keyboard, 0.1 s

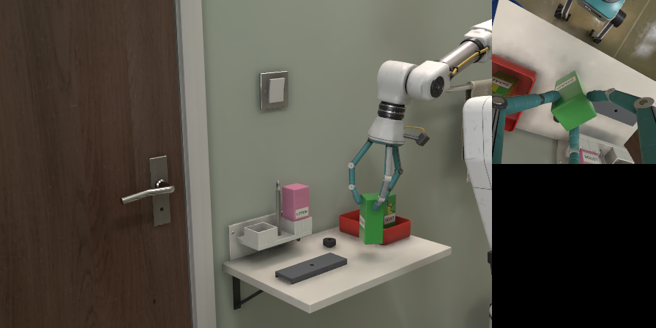R 282 419 1393, -19 98 -2, -81 -16 -57, 46, tips 0 -30 199, 24 14 199, -26 15 199. Camera 1351, -1 22 98, 100 3 0

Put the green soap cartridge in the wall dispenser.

> a15 r9 s15 e4 x15
